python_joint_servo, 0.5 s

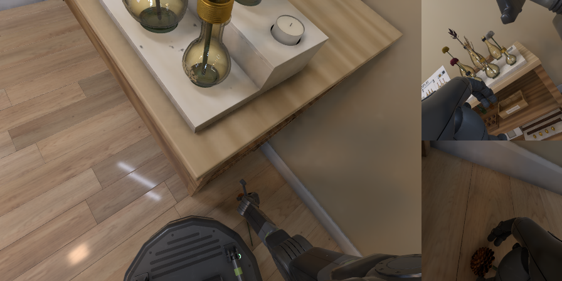R joints 18 9 -9 40 -38 -35 139, 271 -351 44, 13 16 -98, -5 -98 -17, 60, tips 15 9 124, 24 84 125, 7 84 125, -10 40 66, -21 39 59. L joints 107 110 -39 119 156 -73 -39, 359 308 917, 20 -37 -91, -40 81 -42, 53, tips 15 -13 124, 24 -81 125, 6 -81 125, -10 -41 66, -22 -39 59. Torso joints 20. Base. Head -17 41. Camera 302 -24 1010, 31 -22 -92, -26 -96 14
right.servo_j([0.319, 0.154, -0.160, 0.697, -0.659, -0.617, 2.428])
right.gripper.move(0.060)
right.move_thumb(0.015, 0.009, 0.124)
right.move_index(0.024, 0.084, 0.125)
right.move_middle(0.007, 0.084, 0.125)
right.move_ring(-0.010, 0.040, 0.066)
right.move_little(-0.021, 0.039, 0.059)
left.servo_j([1.874, 1.925, -0.677, 2.086, 2.730, -1.280, -0.675])
left.gripper.move(0.053)
left.move_thumb(0.015, -0.013, 0.124)
left.move_index(0.024, -0.081, 0.125)
left.move_middle(0.006, -0.081, 0.125)
left.move_ring(-0.010, -0.041, 0.066)
left.move_little(-0.022, -0.039, 0.059)
torso.move(0.020)
base.move(0.000, 0.000, 0.000)
head.move(-0.299, 0.722)

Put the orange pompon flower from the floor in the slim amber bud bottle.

right.servo_j([0.429, 0.129, -0.184, 0.469, -0.785, -0.535, 2.581])
right.move_thumb(0.015, 0.010, 0.124)
right.move_index(0.023, 0.085, 0.125)
right.move_little(-0.022, 0.039, 0.059)
left.gripper.move(0.052)
left.move_index(0.024, -0.080, 0.125)
left.move_little(-0.021, -0.039, 0.059)
